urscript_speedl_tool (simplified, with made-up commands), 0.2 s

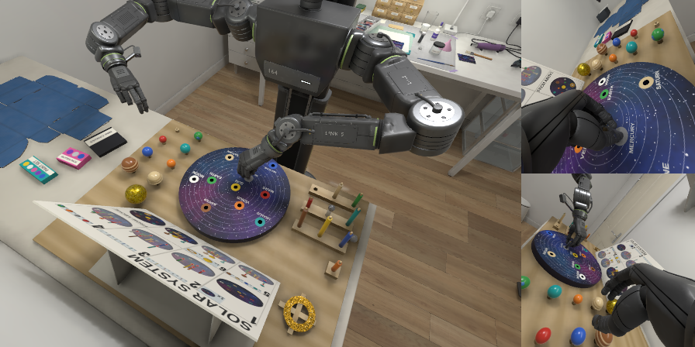R -322 476 602, 19 95 -26, 56 -33 -76, 30, tips 13 18 104, 20 60 105, 5 61 105, -8 34 55, -18 33 50. L 3 585 460, -2 100 0, 98 2 18, 4, tips 13 -31 105, 17 -49 105, 2 -48 106, -8 -33 56, -18 -33 50. Base. Camera 1488, 5 79 61, 100 -6 0

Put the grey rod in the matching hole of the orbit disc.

right: speedl(in_tool([0.000, 0.000, 0.000, 0.00, 0.00, 0.00]), a=5)
right: rq_move(159)
right: set_thumb([0.000, 0.000, 0.000])
right: set_index([0.000, 0.000, 0.000])
right: set_middle([0.000, 0.000, 0.000])
right: set_ring([0.000, 0.000, 0.000])
right: set_little([0.000, 0.000, 0.000])
left: speedl(in_tool([0.000, -0.001, 0.005, 0.00, 0.00, 0.00]), a=5)
left: rq_move(255)
left: set_thumb([0.000, 0.000, 0.000])
left: set_index([0.000, 0.000, 0.000])
left: set_middle([0.000, 0.000, 0.000])
left: set_ring([0.000, 0.000, 0.000])
left: set_little([0.000, 0.000, 0.000])
set_base([0.000, 0.000, 0.00])
